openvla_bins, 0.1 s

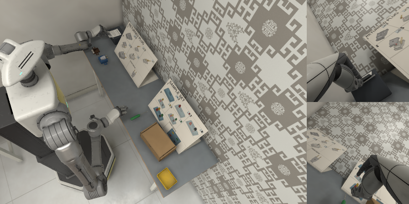R -194 60 1364, 51 -6 86, 59 -70 -40, 23, tips 14 24 134, 16 79 135, 6 47 80, -11 44 71. L -380 -574 1733, 59 -4 80, -60 64 47, 0, tips 17 -39 134, 19 -52 135, 7 -48 68, -11 -47 60. Base. Camera 1386, 8 -47 -88

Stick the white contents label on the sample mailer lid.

128 128 128 128 128 128 56 128 128 128 128 128 128 128 128 128 128 128 128 126 127 123 128 128 128 1 128 128 128 128 128 128 128 128 128 128 128 128 128 128 128
